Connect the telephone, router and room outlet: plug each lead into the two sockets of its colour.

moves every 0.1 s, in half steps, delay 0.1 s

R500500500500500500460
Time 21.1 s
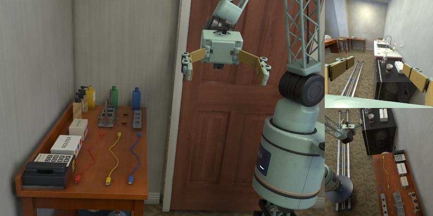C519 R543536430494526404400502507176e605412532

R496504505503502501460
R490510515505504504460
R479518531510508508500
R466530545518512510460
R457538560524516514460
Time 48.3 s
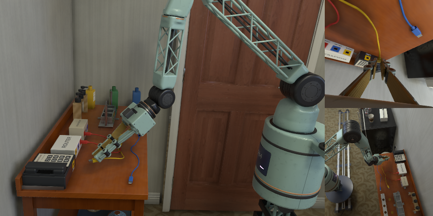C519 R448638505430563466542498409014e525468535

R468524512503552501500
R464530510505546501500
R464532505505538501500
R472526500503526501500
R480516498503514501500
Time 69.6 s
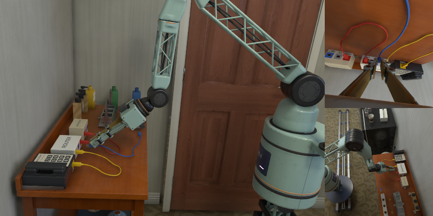C519 R436643543424563488514498401014e520473553

R486508499503510501500
R494504497
hold
hold
hold
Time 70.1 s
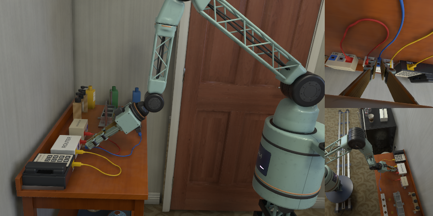C519 R433646544423563496505500400014e519476548

R497500499
R493500500
R490500499
R490500499
R490500499
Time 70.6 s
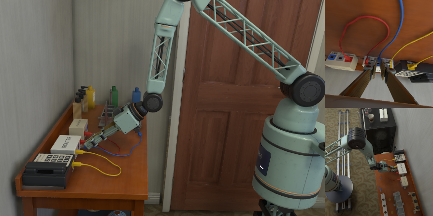C519 R431646544423563496505500400014e518476548

R490500499
R488500500
R488498500
R490498499
R490500499
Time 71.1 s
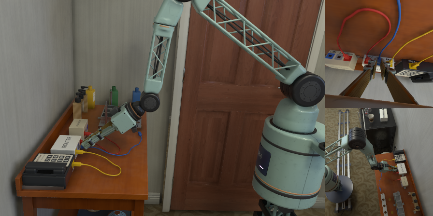C519 R428645544423563496505500400014e518477548

R490500499
R488500500
R486500499
R484500500
R481500499
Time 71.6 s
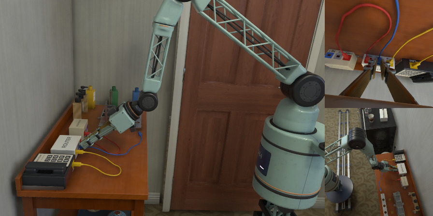C519 R427645544423564496506500400014e518477548

R478500499
hold
hold
R490502499
R493500500
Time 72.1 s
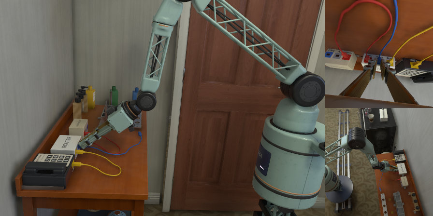C519 R425645544423564496505500400014e518477548

R498500501
R503500501
R504500500
R504500500
hold
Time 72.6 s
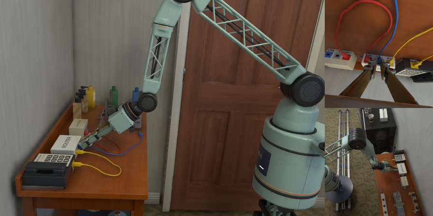C519 R425645544422563496505500400014e518477548

hold
R500500500500500500500
hold
hold
hold
R500500500500500500514
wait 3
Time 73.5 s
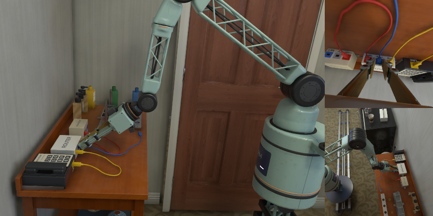C519 R425645544422563496505500400028e518477548

R503496501
R510486501
R519474505500502500500
R533462513500510500500
R547458525500520500500
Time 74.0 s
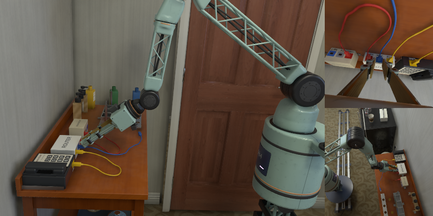C519 R428641544422563497504500400028e520475548

R559466542500534500500
R566478557500546500500
R569488562502552499500
R570492563503554498500
R572498564503556498500
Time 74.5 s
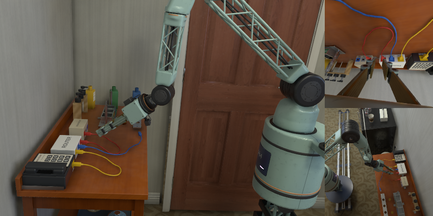C519 R445634557426563522470498405028e527465541

R571500562504558500500
R571502565504558500500
R570506563503558498500
R572510564503556498500
R573516561505556497500
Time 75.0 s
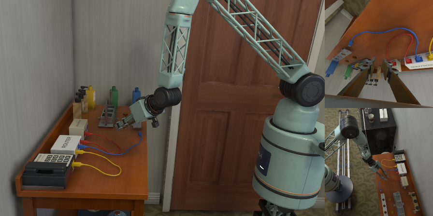C519 R464635574445563554429498430028e528464532

R570522561505556497500
R566526557503554498500
R558526552503546498500
R545520541503536498500
R531516528501526497500
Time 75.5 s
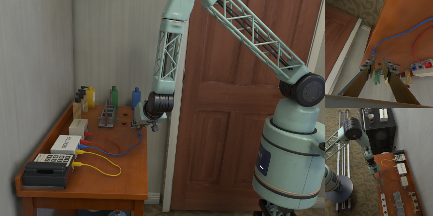C519 R482640589473563573406499466028e524470530

R518510515502516499500
R509506507502508499500
hold
hold
hold
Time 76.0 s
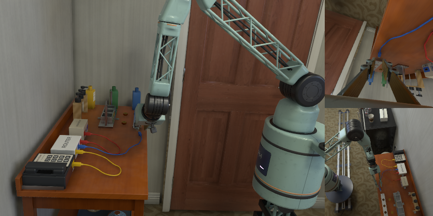C519 R485642592481562576403500476028e522473531

hold
R499506505
R496514514
R496526521
R494534522
R493534520
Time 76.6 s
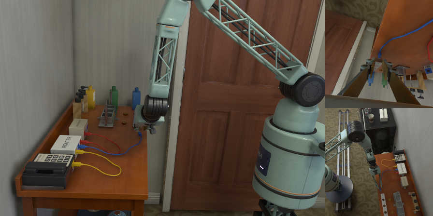C519 R485645594482562576403500476028e520476533

R496528516500502500500
R498518508
R499512505498500501472
R499506503
hold
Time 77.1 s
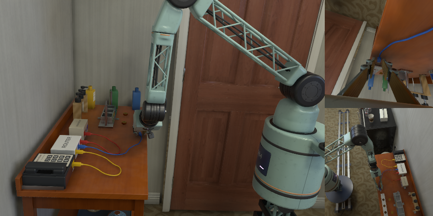C519 R484652598482562576403500477028e515482535

hold
hold
hold
R500498500
R500490500500498500500
R497478499500496500500
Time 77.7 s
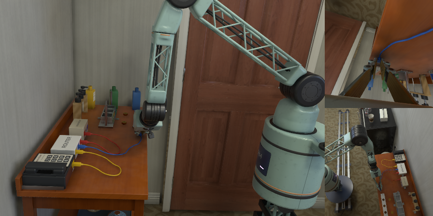C519 R483652598482563576403500477014e516482536

R486464499500488500500
R472454500500478500500
R457456502500466500500
R444462503500456500500
R437472502501450502500
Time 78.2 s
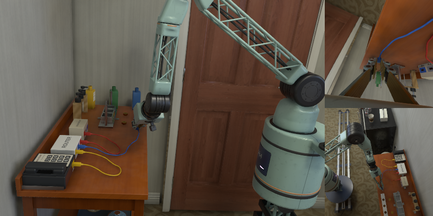C519 R476642598468563571409501458014e522471541

R436478501499446503500
R434484499499444503500
R436490498498444501500
R434494499497444502500
R434498499497444502500
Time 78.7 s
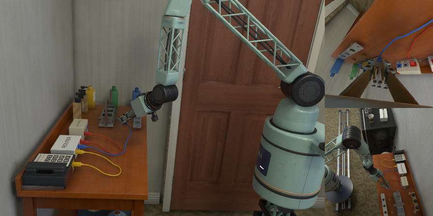C519 R461637598441562552435502424014e525467554

R437504500497446502500
R437510500497446502500
R434518499495446503500
R434524499495448503500
R440528500497454502500
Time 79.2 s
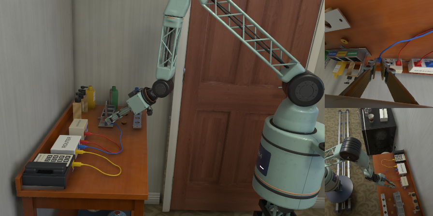C519 R443639598425563520476502403014e526470577

R447528501497462502500
R461524500497474499500
R472518500498486501500
R486508499498494501500
hold
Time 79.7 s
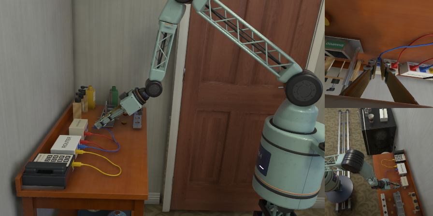C519 R430645598422563496505500400014e524478592

hold
hold
hold
R497500499
R493500500
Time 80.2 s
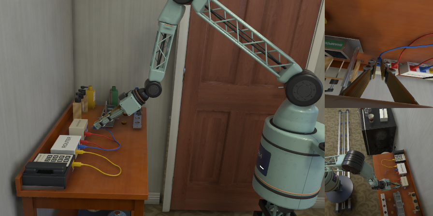C519 R430645598422562496505500400014e524478592

R490502499
R490500499
R490500499
R490500499
R488500500
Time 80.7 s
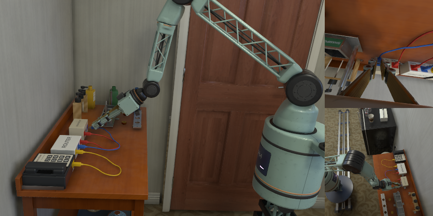C519 R427646598422563496505500400014e523479592

R488498500
R490498499
R490500499
R488500500
R488500500
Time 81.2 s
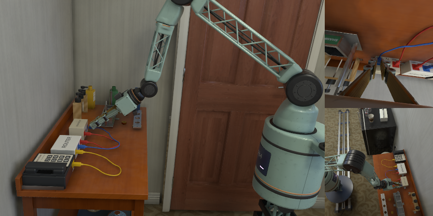C519 R424646598422563496505500400014e522480591

R488500500
R486500499
R483500498501500502500
R481500499
R484500500
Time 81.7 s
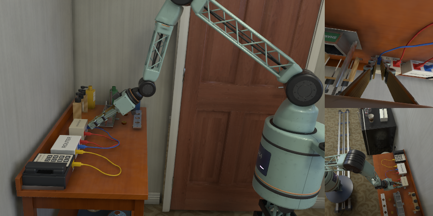C519 R422646598423563496505500400013e522480590

hold
R490500499
R495500499
R498500501
R503500501
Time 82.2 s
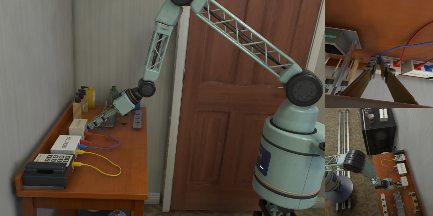C519 R422646598422563496505500400014e522480590

R504500500
hold
hold
R500500500500500500500
hold
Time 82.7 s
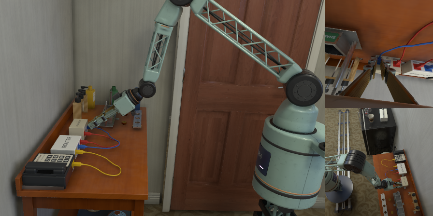C519 R422646598422562496505500400014e522481591

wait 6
R500500500500500500514
hold
hold
hold
hold
hold
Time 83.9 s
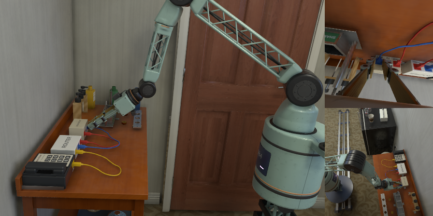C519 R422646598422562496505500400028e522481591

R500498500
R507492500
R513482499
R521466497
R529454490499498498540
R542440480499498498540
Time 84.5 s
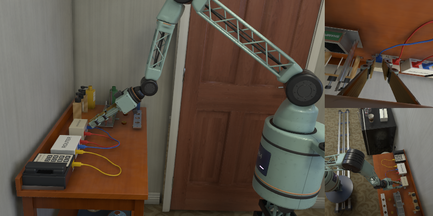C519 R425642597422562496505500400028e524477590

R550432471500500500540
R553432464500500500540
R549440464499500498540
R540450469499500498538
R534462475
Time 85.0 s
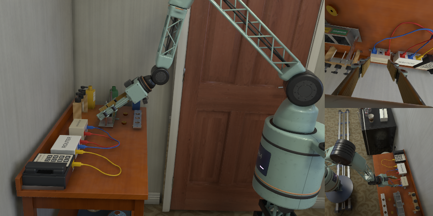C519 R438625590422562496505500400077e536459584

R524476481
R513484487
R506492494
hold
hold
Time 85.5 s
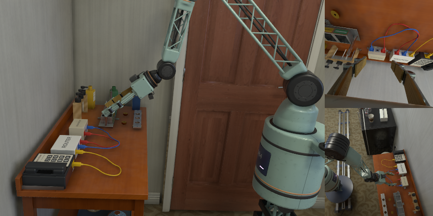C519 R444618585422562496505500400100e542452580

hold
hold
hold
hold
hold
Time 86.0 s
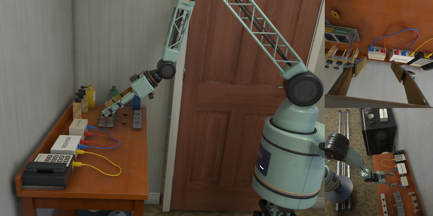C519 R444618585422562496505500400100e542452580

hold
hold
hold
hold
hold
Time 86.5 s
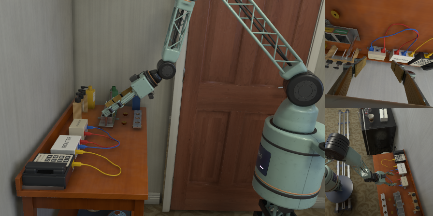C519 R444618585422562496505500400100e542452580

done
